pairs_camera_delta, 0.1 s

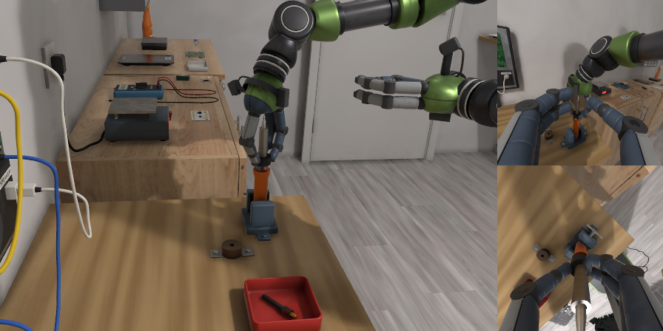R 25 -20 909, -4 92 40, 59 -30 75, 20, tips 0 -20 144, 12 17 146, -12 18 146. L 191 -129 789, -93 -16 34, 38 -35 86, 22, tips 0 20 146, 12 -19 147, -12 -19 146. Camera 491, 4 -92 -40

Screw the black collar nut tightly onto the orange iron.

R: position x=+0 y=+0 z=+0 rotation rx=+0.1 ry=+0.0 rz=+0.0 grip=-15 thumb thumb_x=+0 thumb_y=+16 thumb_z=-6 index index_x=+0 index_y=-12 index_z=-4 middle middle_x=+0 middle_y=-13 middle_z=-4 | L: position x=+0 y=+0 z=+0 grip=+1 thumb thumb_x=+0 thumb_y=+0 thumb_z=+0 index index_x=+0 index_y=+0 index_z=+0 middle middle_x=+0 middle_y=+0 middle_z=+0
